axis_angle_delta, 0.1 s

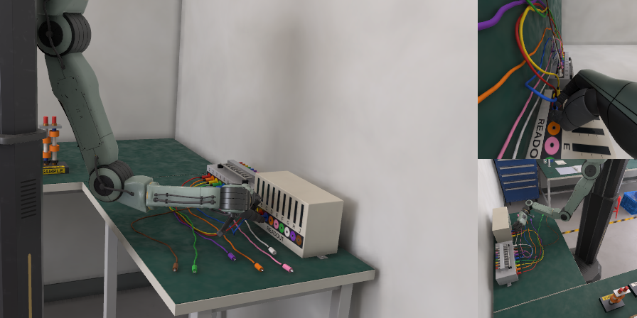R 493 -397 50, 77 -27 -58, 45 87 20, 0, tips 22 47 147, 22 71 150, 8 55 75, -14 52 67. Base. Camera -918 -1265 663, 80 54 -26, 58 -81 8

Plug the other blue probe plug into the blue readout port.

position: -0.1 0.3 0.0; rotation: -0.02 -0.70 -0.72 0.2; thumb: 0.2 2.7 -1.2; index: 0.5 -3.0 -1.3; middle: 0.0 0.0 0.0; ring: 0.0 0.0 0.0
